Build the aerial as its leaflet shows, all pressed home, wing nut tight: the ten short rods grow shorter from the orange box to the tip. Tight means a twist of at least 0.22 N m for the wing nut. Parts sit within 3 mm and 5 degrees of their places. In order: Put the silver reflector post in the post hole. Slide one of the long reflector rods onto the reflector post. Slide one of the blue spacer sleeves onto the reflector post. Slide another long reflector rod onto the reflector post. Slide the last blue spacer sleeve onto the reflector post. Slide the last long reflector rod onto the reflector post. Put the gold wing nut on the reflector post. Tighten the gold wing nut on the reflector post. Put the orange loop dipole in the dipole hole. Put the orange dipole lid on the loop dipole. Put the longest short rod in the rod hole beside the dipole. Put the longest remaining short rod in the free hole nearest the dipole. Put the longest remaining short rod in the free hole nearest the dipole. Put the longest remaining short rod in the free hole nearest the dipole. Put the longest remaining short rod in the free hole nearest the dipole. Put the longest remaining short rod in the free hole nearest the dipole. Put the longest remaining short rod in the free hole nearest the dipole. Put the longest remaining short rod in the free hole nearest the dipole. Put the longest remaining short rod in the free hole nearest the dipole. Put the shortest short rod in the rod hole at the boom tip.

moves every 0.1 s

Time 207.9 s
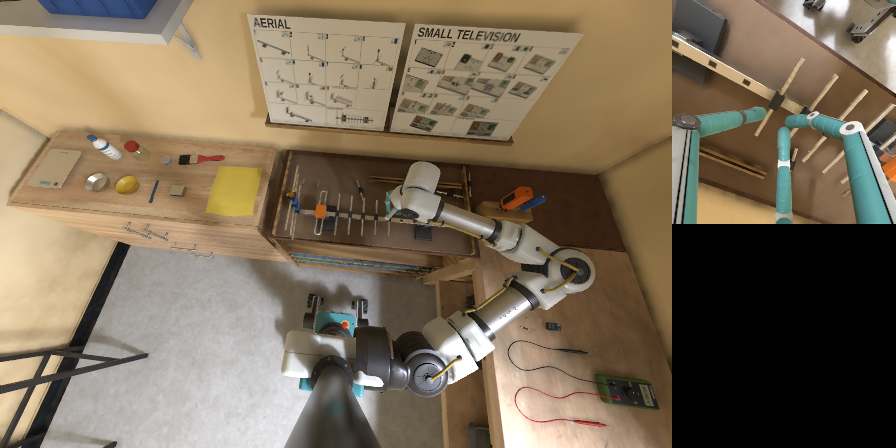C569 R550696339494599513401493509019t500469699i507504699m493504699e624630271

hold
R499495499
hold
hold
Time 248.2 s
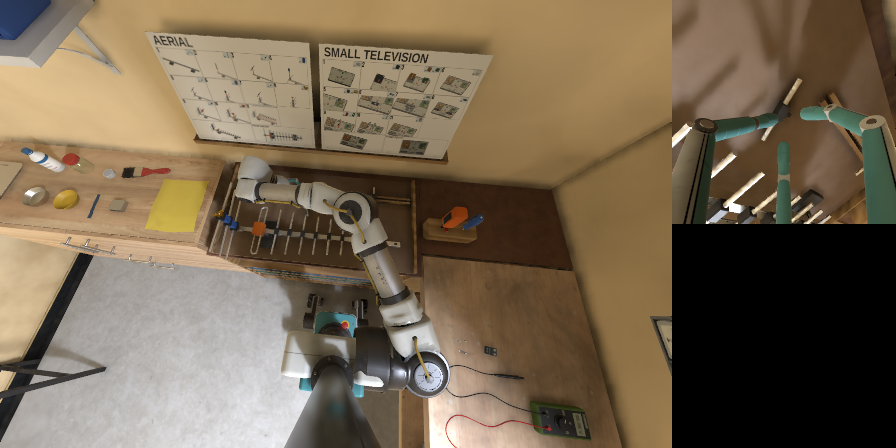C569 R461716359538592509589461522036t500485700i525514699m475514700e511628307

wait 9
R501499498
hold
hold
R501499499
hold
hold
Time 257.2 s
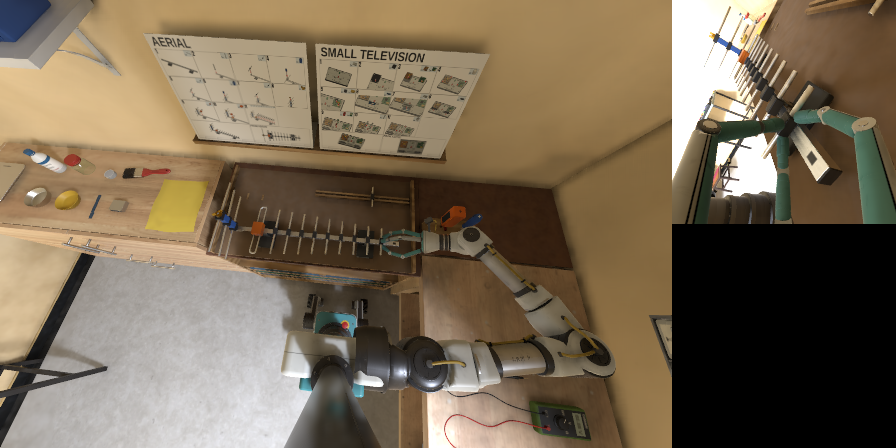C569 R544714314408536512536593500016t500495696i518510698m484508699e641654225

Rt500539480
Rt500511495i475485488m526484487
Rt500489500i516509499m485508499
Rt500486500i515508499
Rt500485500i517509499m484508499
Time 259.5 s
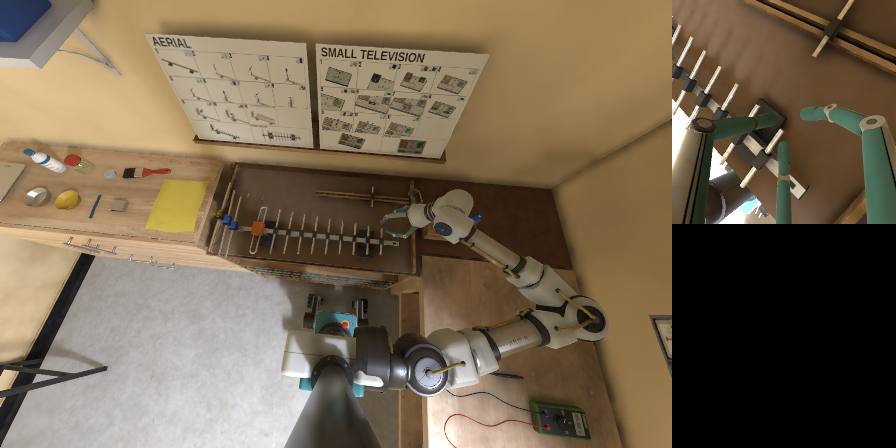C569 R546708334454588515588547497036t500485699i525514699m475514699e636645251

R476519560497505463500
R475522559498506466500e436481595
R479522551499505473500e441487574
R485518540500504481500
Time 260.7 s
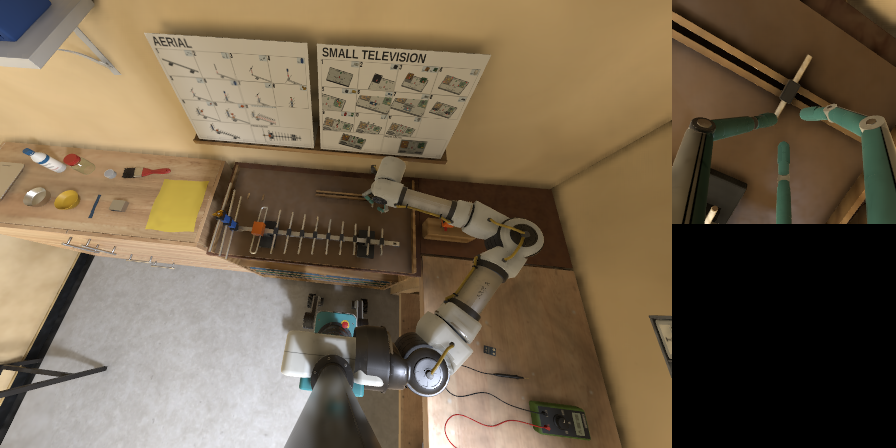C569 R541719360501599514599500489036t500484699i525514699m475514699e610637291

Ri486492500m515492500
Ri492495500m508495500
hold
Ri498499500
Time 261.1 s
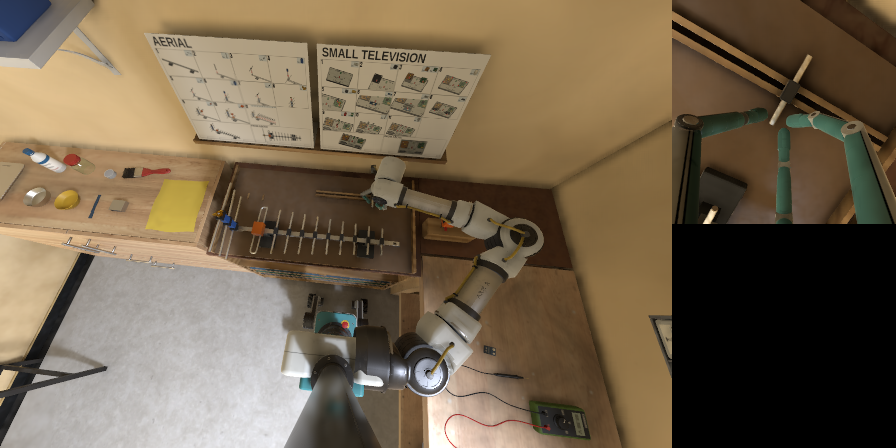C569 R541719360501599514599500489019t500472699i508504700m492505700e610637291

hold
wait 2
R501504510
R502508520
R503512526
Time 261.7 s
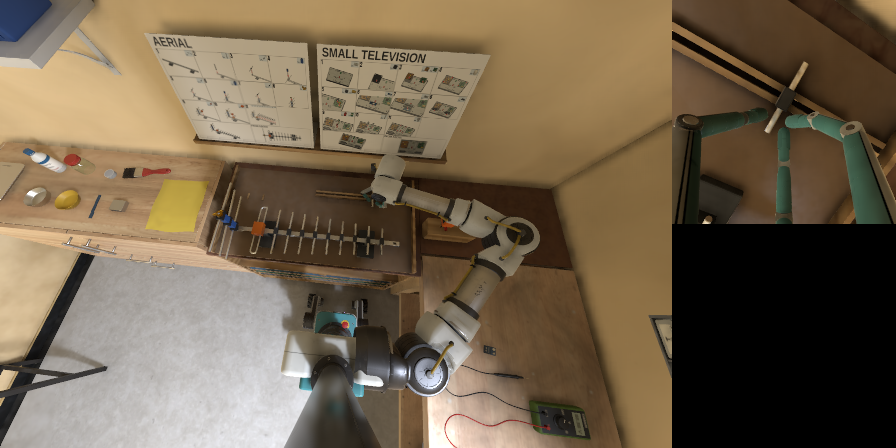C569 R542721364501599513599500489018t500472699i508504699m492505700e609638292

R502511525
R501507516
hold
hold
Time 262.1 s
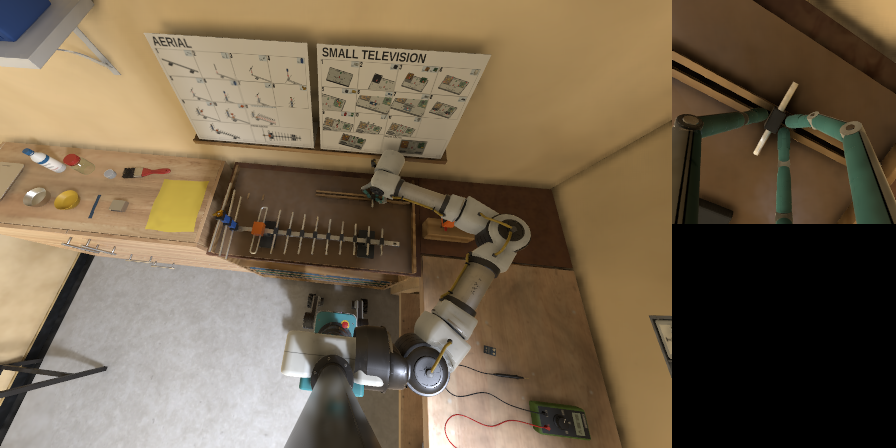C569 R542723369501599513599500489018t500472699i508504699m492505700e606641294

hold
R499498499
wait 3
R499498499
hold
hold
Rt500504501i496497500m505497500
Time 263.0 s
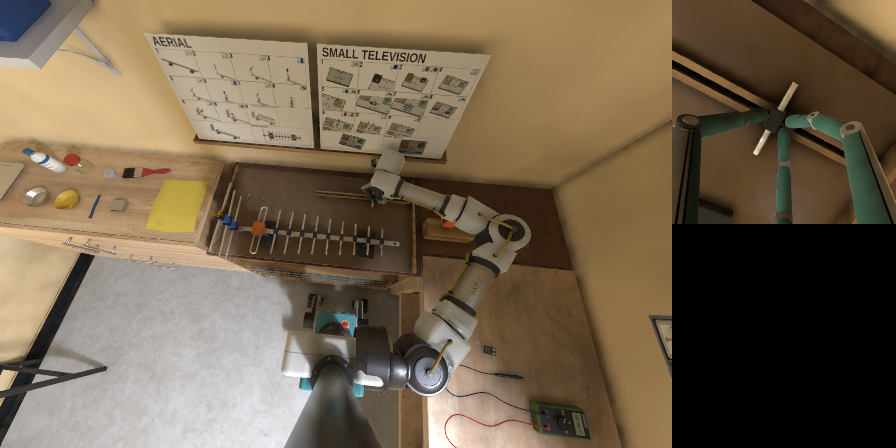C569 R542723369501599514599500489018t500472699i508504699m492505700e606641295

hold
Rt500505500i496497500m505497500
R499497499t500506499
R499490495500499499500t500507498i492496496m509495496
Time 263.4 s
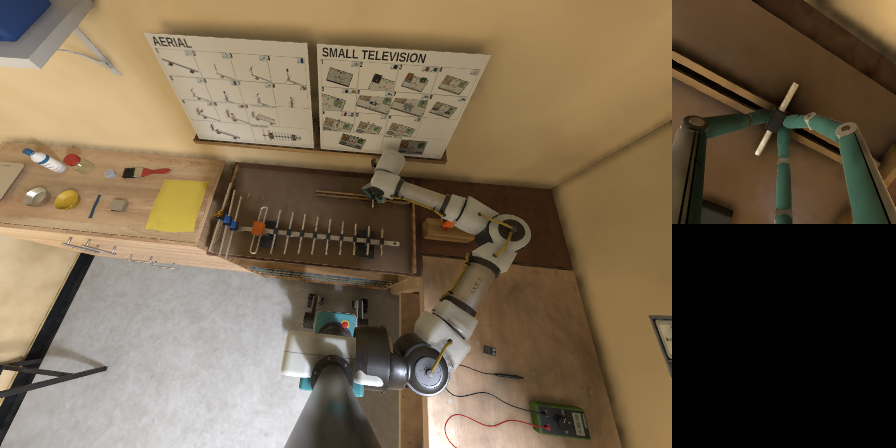C569 R543723369501599514599500489011t500477700i506503700m495503701e606641294

R499482489500496499500t500515495i481490490m520489489
R500481482498485497500t500524491i470483483m530483482e506489493
R502486476496473496500t500525491i469483482m531482481e507489492
R504490473493461494500t500523492m531482482
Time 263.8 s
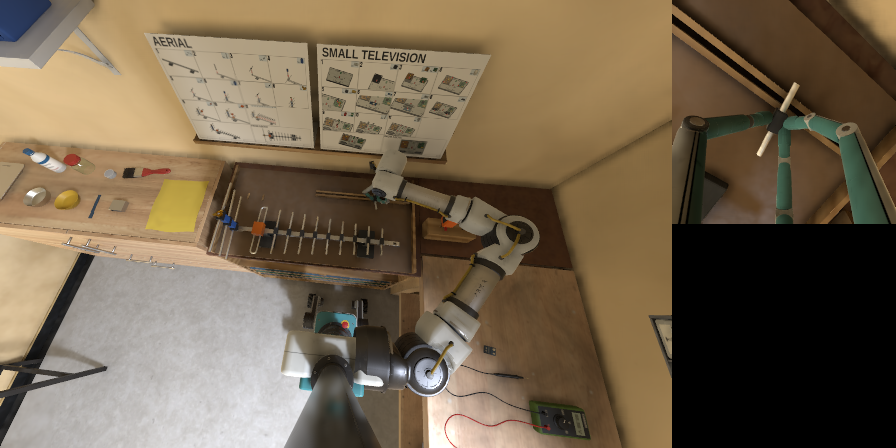C569 R543718363502599512600497509007t500479698i504502699m497502699e608637293

R505490471491454494500
R505488470490449495500i470483483
R505486470489448497500
R505485471489447498500e506494493
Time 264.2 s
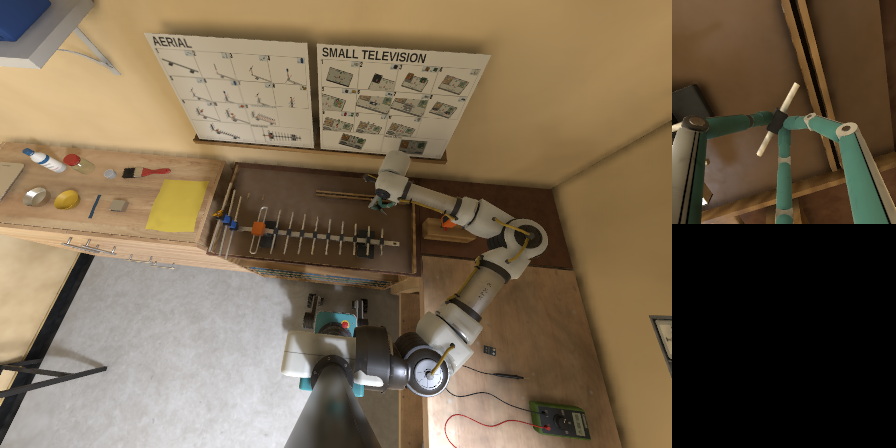C569 R545714353503600502578496563007t500479698i504502699m497502699e611635290

R504483472489447500500
R504482473490447502500
R504482473490447503500
R505483473490447505500
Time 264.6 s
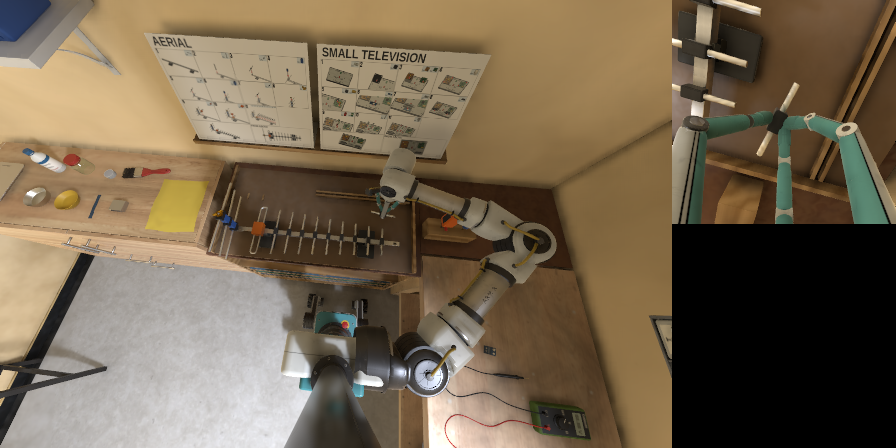C569 R547709343503600493527506596007t500479698i504502699m497502699e613634287

R505484473491446506500e509501491
R505484473492446508500e511502489
R506485472493447509500e513504487
R506486471495447510500e515507485
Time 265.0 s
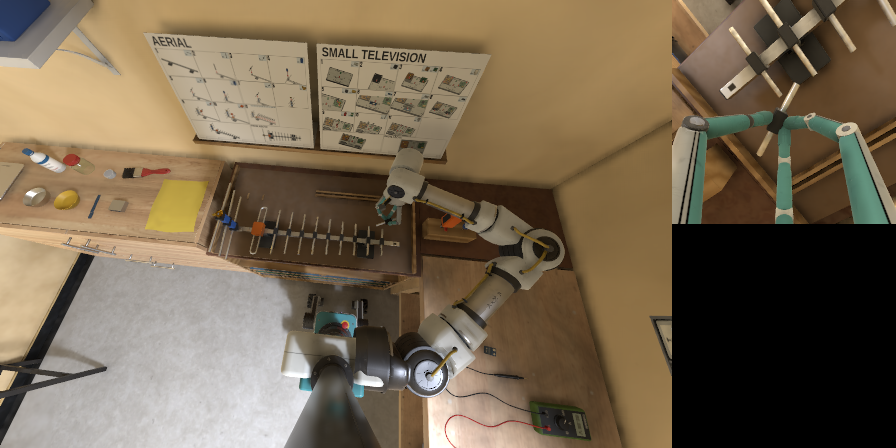C569 R549703333501599485465514592007t500479698i504502699m497502699e616634284

R506489470496447511500e517507482
R507493468498447512500
R508496467499448512500
R509502465501449512500
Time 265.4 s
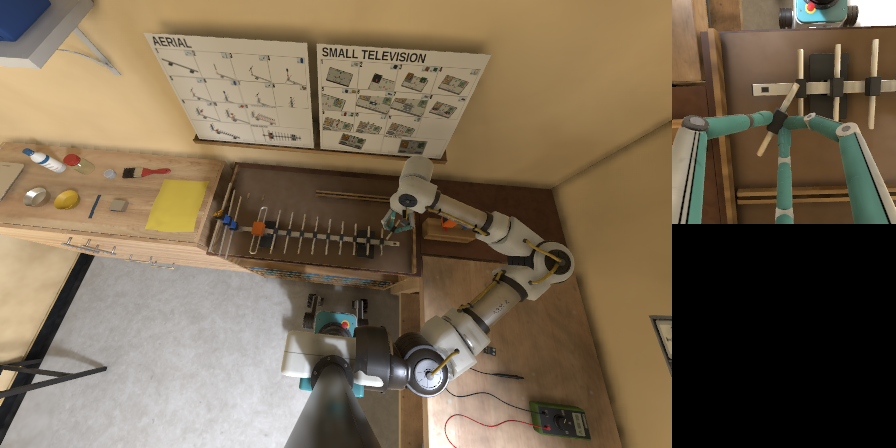C569 R551702323497598483416507554007t500479698i504502699m497502699e622637277

R509508465503452512500
R508514470504461510500
R506517477503472507500
R502513487502485503500
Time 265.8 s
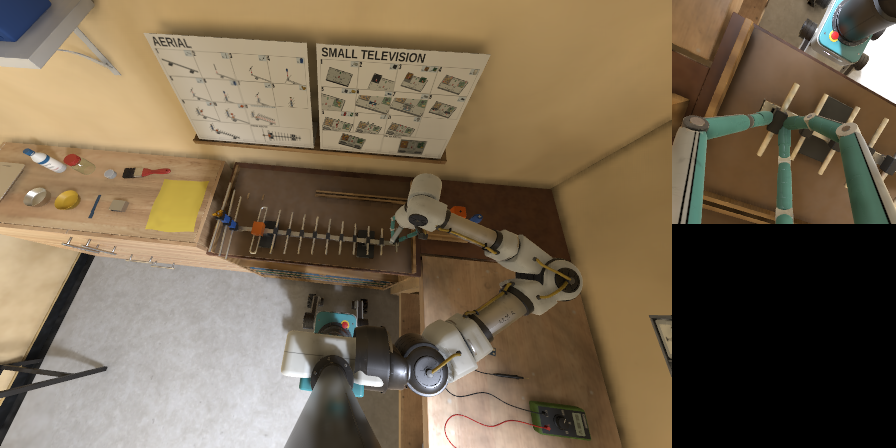C569 R554706314493599485401495514007t500479698i504502699m497502699e629643268

R500507495
R499501498500498500500e502500497
R499499499e502499497
Re502499497
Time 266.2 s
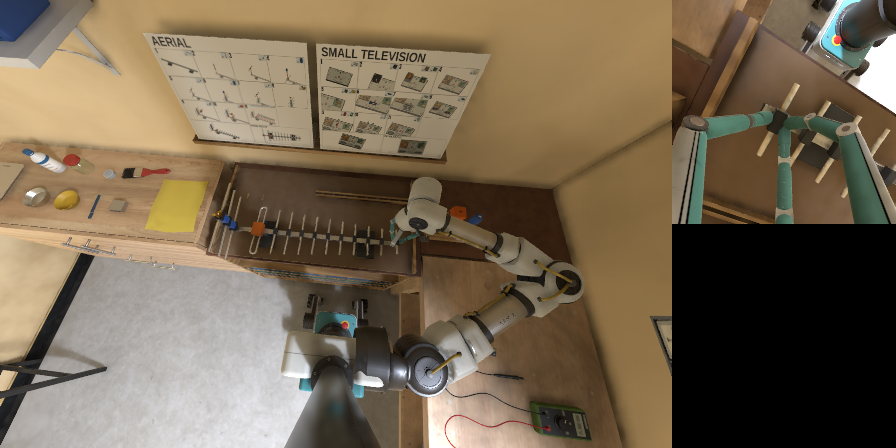C569 R554707313493599485401495510007t500479698i504502699m497502699e630643266

hold
R499500499501501500500
R499505500503503499500
R499510499505504499500
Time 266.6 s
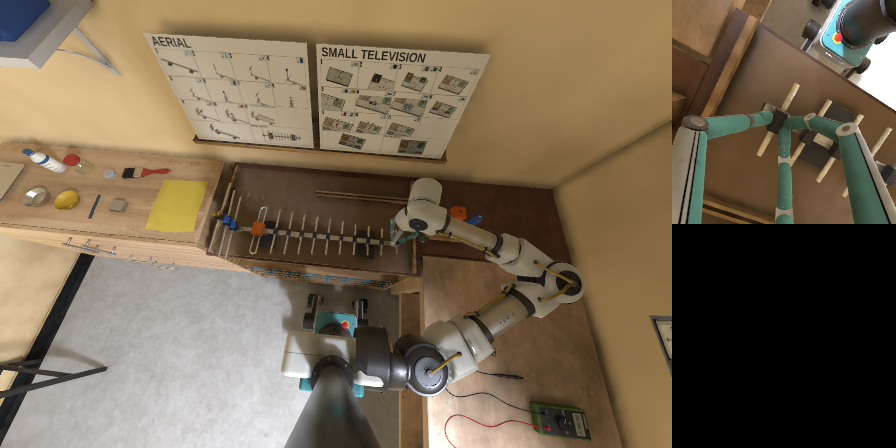C569 R554708313493599486401495512007t500479698i504502699m497502699e630643266

R499514498
R499514498
R499510499501501500500
hold
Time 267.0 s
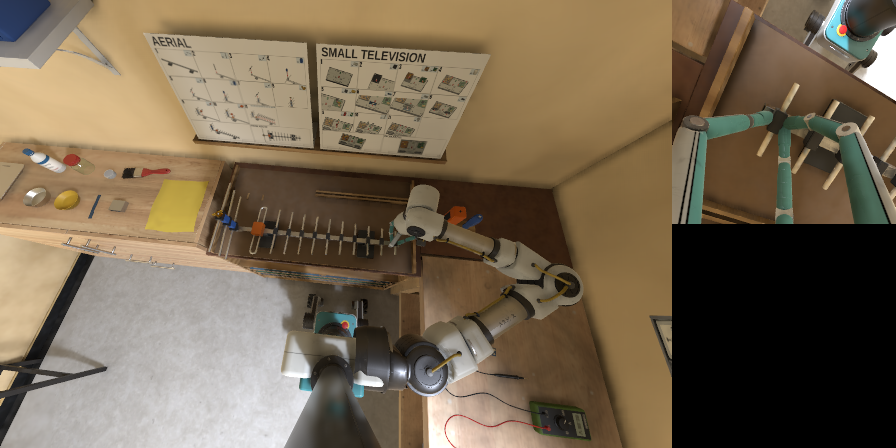C569 R554713313493599489401495514007t500479698i504502699m497502699e631645265

hold
Rm530482482
hold
R499501499t500528490i464479478m536479477
R499505499t500541481i449471462m550470461
R499510499t500543480i448470460m552469459
R499514499t500543480i447470459m552469458
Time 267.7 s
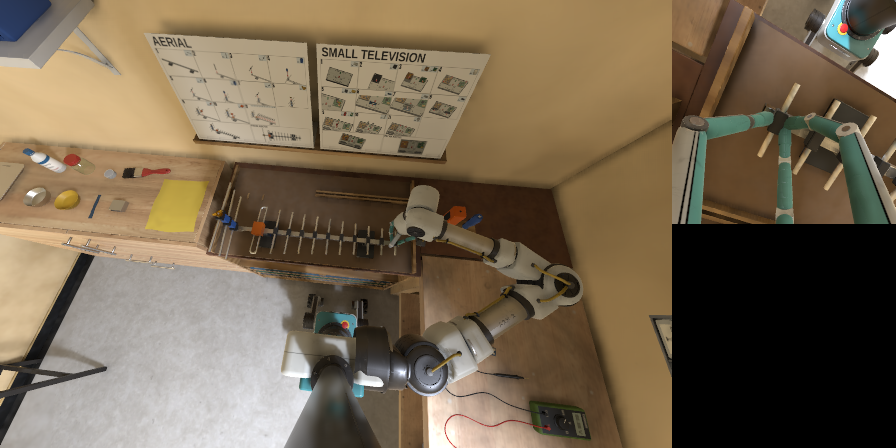C569 R554713314494599490401495514006t500481697i504502699m498503699e631646265

R499517499
R498517499
R498513499
R498502498m551469460
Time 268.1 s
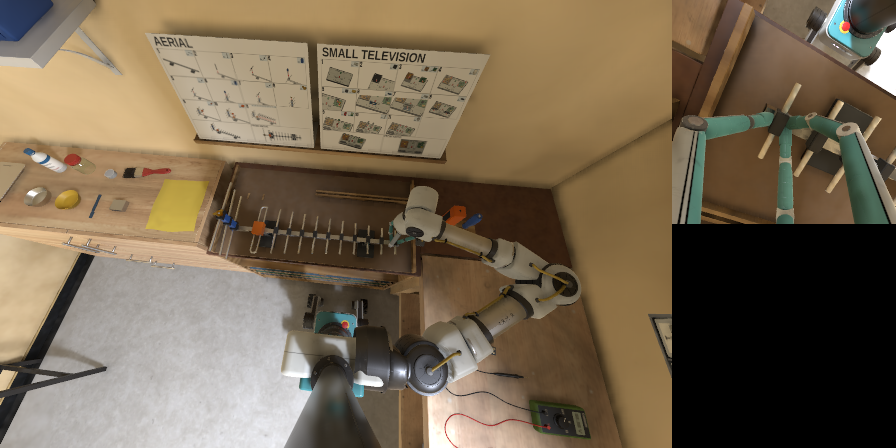C569 R555715315494599490401495514006t500481697i504502699m499503698e631647266

R499493498
R499491497
hold
Rm551468459
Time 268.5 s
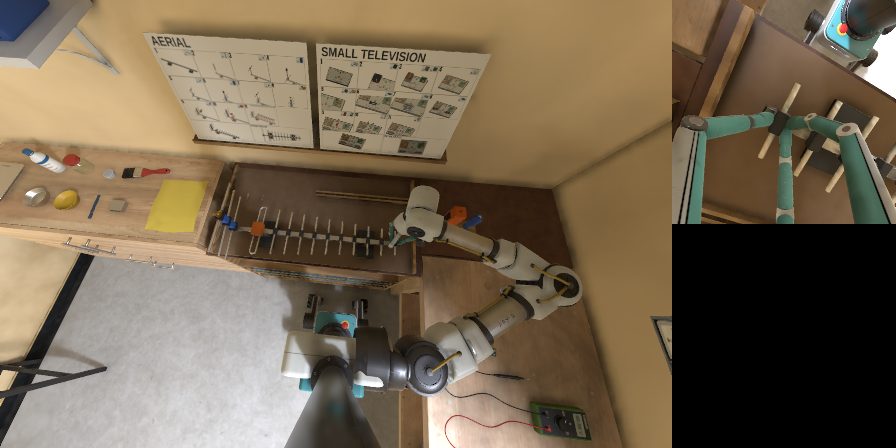C569 R554714313493599489401495514006t500481697i504503699m498503699e631646264

hold
hold
hold
Rt500511495i474484485m525483485
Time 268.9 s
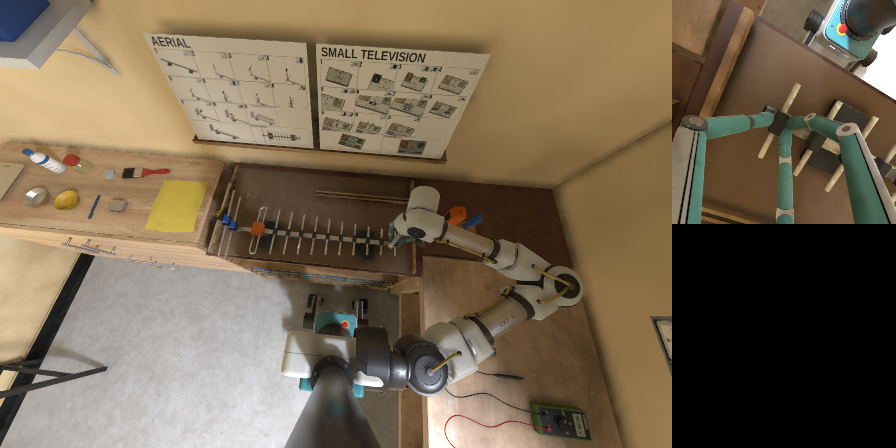C569 R554713312493599489401495514006t500481697i504503699m498503699e631646264

Rt500486500i503502500m494501501
Rt500483500
Rt500481500
R500499500t500496501
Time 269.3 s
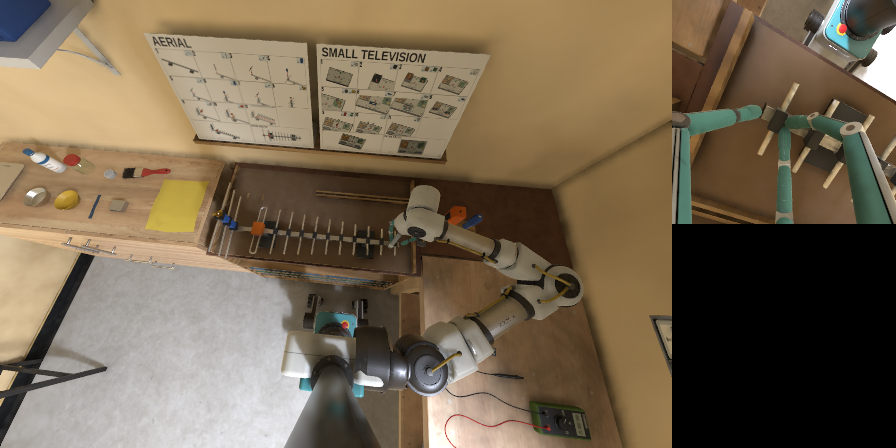C569 R554712313493599490401495514024t500461697i507505699m493505700e631646264

Rt500507501m498500500
Rt500511501
Rt500507500m498499499
Rt500503500m499498499
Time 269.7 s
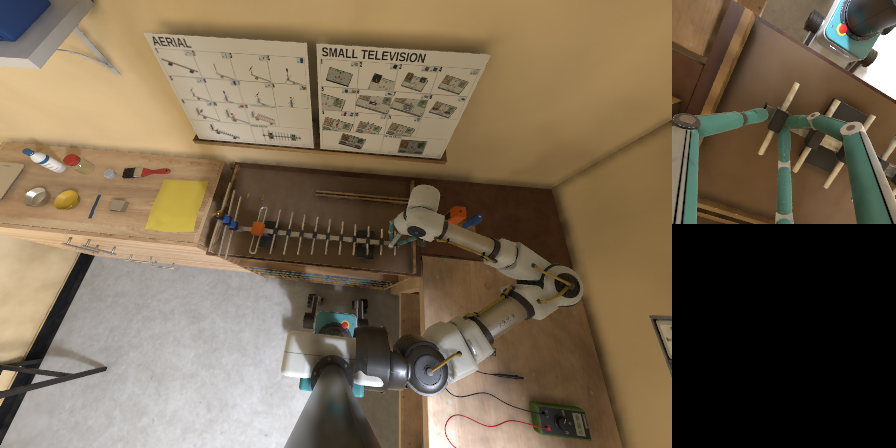C569 R554713313493599489401495514018t500472697i507505699m491505699e631646264

Rm500497499
Rt500501500m501496500
Rm502496500
Rm503496501
R499497499t500504502i513507500m487508500e501497498
R495486501t500498502i518509500m479513499e498491502
R489473504t500491502i520511501m472517498
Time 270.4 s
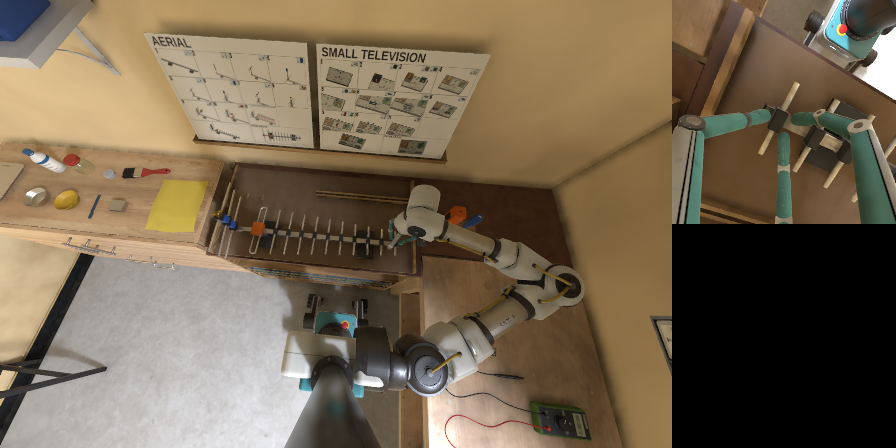C569 R554712313493599489401495514025t500475699i514508699m486508700e631645264

R477460511501500499500t500487500i516509500m483510499
R465452517502500498500m494503500
R455446524504500497500
R450444525504500497500t500499500e462466543
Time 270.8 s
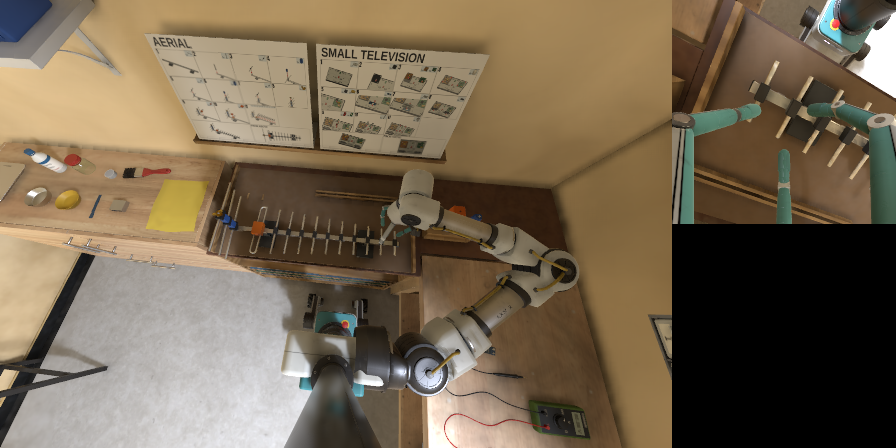C569 R545698319495600492401496514064t500462699i533519699m466520699e623638275

R457448521504500498500e466468533
R469457515503500499500
R484472507
R493487502501500500500
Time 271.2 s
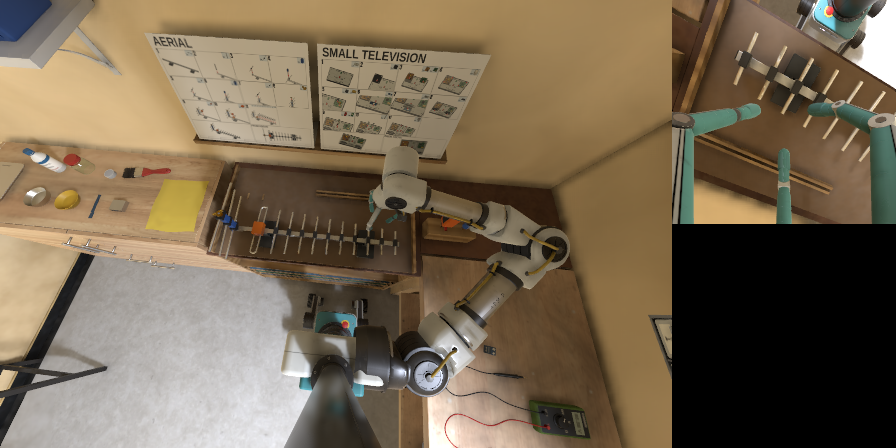C569 R534683325497600495401498514064t500462699i533519699m466519699e614628285

R498496500
hold
hold
hold
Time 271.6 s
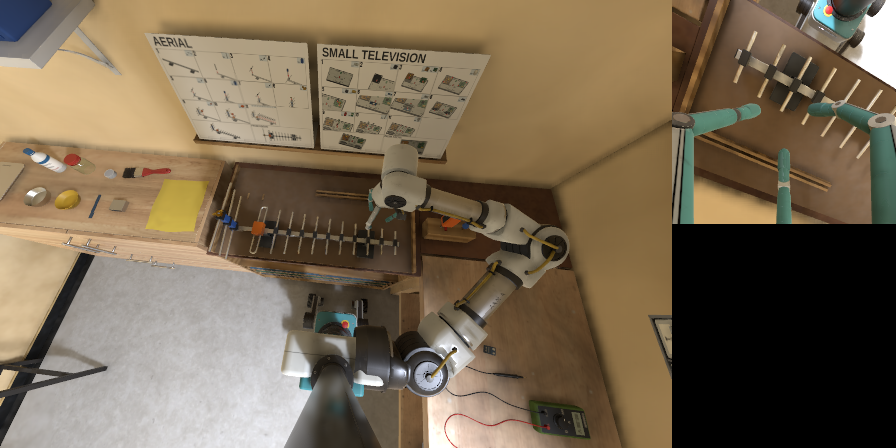C569 R533682326497600496401498514064t500462699i533519699m466519699e613627285

hold
hold
hold
hold
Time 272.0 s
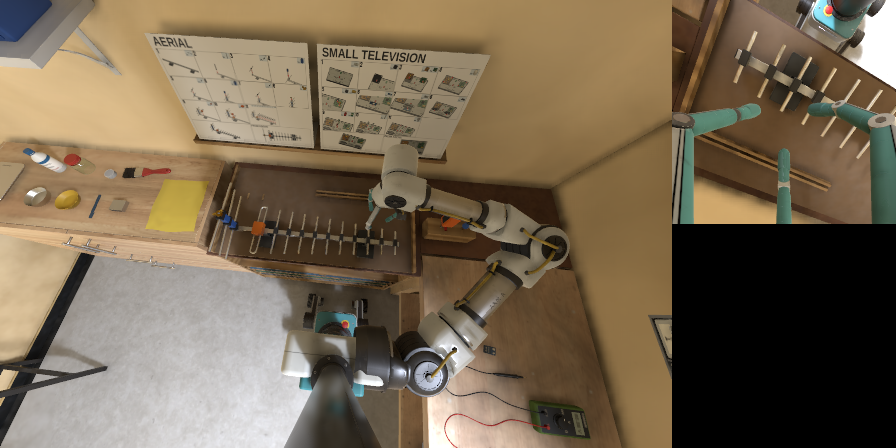C569 R533682326497600496401498514064t500462699i533519699m466519699e613627285

hold
